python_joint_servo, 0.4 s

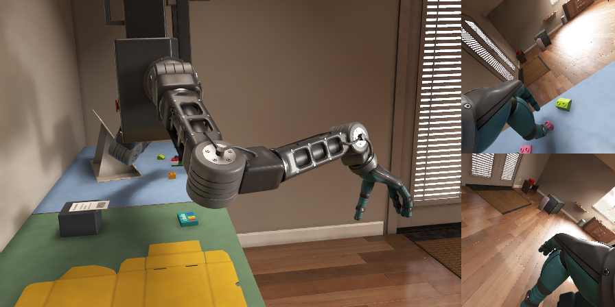R joints 0 65 -6 114 48 -61 28, 506 -406 927, 0 0 -100, 100 0 0, 96, tips 15 -12 123, 21 106 124, 4 106 125, -13 107 122. L joints -25 17 65 102 65 -80 -57, 232 638 840, 7 0 -100, -100 6 -7, 19, tips 15 -23 124, 15 -70 125, 6 -43 74, -10 -40 66. Torso joints 455. Base. Camera -94 -1312 1334, 24 94 -23, 97 -25 -3
right.servo_j([-0.006, 1.129, -0.107, 1.989, 0.837, -1.066, 0.485])
right.gripper.move(0.096)
right.move_thumb(0.015, -0.012, 0.123)
right.move_index(0.021, 0.106, 0.124)
right.move_middle(0.004, 0.106, 0.125)
right.move_ring(-0.013, 0.107, 0.122)
left.servo_j([-0.443, 0.292, 1.131, 1.784, 1.134, -1.397, -0.987])
left.gripper.move(0.019)
left.move_thumb(0.015, -0.023, 0.124)
left.move_index(0.015, -0.070, 0.125)
left.move_middle(0.006, -0.043, 0.074)
left.move_ring(-0.010, -0.040, 0.066)
torso.move(0.455)
base.move(0.000, 0.000, 0.000)

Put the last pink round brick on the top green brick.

left.servo_j([-0.434, 0.282, 1.113, 1.720, 1.141, -1.362, -1.051])
left.gripper.move(0.015)
left.move_thumb(0.015, -0.028, 0.124)
left.move_index(0.014, -0.067, 0.125)
